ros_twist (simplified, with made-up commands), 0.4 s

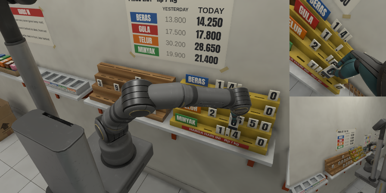R 345 -386 1007, 7 1 -100, 100 -6 7, 0, tips 13 31 105, 14 46 106, 6 36 60. Base. Camera -345 -439 1585, 68 46 -57, 51 -86 -9

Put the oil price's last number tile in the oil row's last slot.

twist: {linear: {x: 0.056, y: -0.118, z: -0.070}, angular: {x: 0.00, y: 0.00, z: 0.00}}
gripper: {position: 0.000}
thumb: {thumb_x: 0.000, thumb_y: 0.000, thumb_z: 0.000}
index: {index_x: 0.000, index_y: 0.000, index_z: 0.000}
middle: {middle_x: 0.000, middle_y: 0.000, middle_z: 0.000}
cmd_vel: {linear: {x: 0.000, y: 0.000}, angular: {z: 0.000}}
